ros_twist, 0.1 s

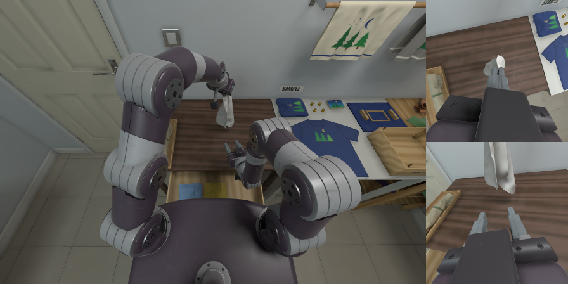R 441 -91 929, 90 25 -35, 26 -97 -1, 45. L 583 -51 1132, 51 -24 -83, -42 -91 0, 2. Base. Head 0 57. Camera 12 0 1628, 54 0 -84, 0 -100 0

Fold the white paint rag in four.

right_twist: {linear: {x: 0.059, y: 0.016, z: 0.000}, angular: {x: 0.00, y: -0.08, z: 0.00}}
right_gripper: {position: 0.045}
left_twist: {linear: {x: 0.000, y: 0.000, z: 0.000}, angular: {x: 0.00, y: 0.00, z: 0.00}}
left_gripper: {position: 0.000}
cmd_vel: {linear: {x: 0.000, y: 0.000}, angular: {z: 0.00}}
head: {pan: 0.00, tilt: 0.00}
